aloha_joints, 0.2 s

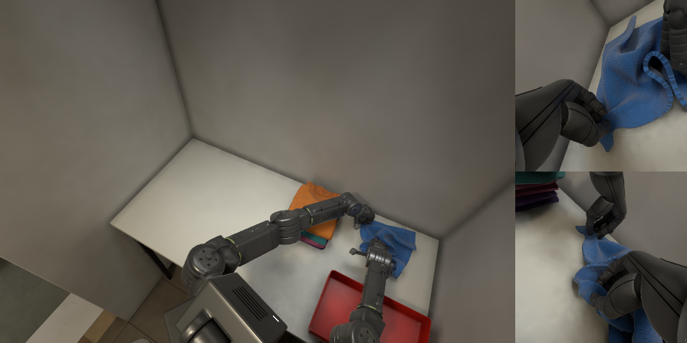R joints 68 -16 -77 20 58 -37 10, 668 110 18, 5 3 -100, 86 50 5, 6, tips 14 33 102, 17 52 104, 3 52 102, -10 52 102, -24 53 92. L joints 65 13 -49 23 59 -41 -16, 736 225 13, 4 -1 -100, -97 25 -4, 3, tips 14 -36 101, 17 -50 104, 3 -53 104, -10 -51 102, -23 -53 92. Torso joints 708. Base. Camera 92 -73 1069, 27 56 -78, 89 -45 -1
[1.132, 0.235, -0.851, 0.400, 1.035, -0.719, -0.275, 0.04, 0.014, -0.036, 0.101, 0.017, -0.050, 0.104, 0.003, -0.053, 0.104, -0.010, -0.051, 0.102, -0.023, -0.053, 0.092, 1.193, -0.278, -1.340, 0.346, 1.020, -0.645, 0.167, 0.08, 0.014, 0.033, 0.102, 0.017, 0.052, 0.104, 0.003, 0.052, 0.102, -0.010, 0.052, 0.102, -0.024, 0.053, 0.092, 0.708, 0.000, 0.000, 0.000]

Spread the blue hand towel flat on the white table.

[1.195, 0.156, -0.811, 0.194, 1.094, -0.677, -0.420, 0.01, 0.015, -0.046, 0.097, 0.017, -0.042, 0.102, 0.003, -0.049, 0.103, -0.010, -0.049, 0.102, -0.023, -0.051, 0.092, 1.196, -0.308, -1.324, 0.283, 1.042, -0.636, 0.121, 0.00, 0.014, 0.044, 0.097, 0.017, 0.043, 0.101, 0.004, 0.049, 0.103, -0.010, 0.049, 0.102, -0.024, 0.052, 0.092, 0.707, 0.000, 0.000, 0.000]
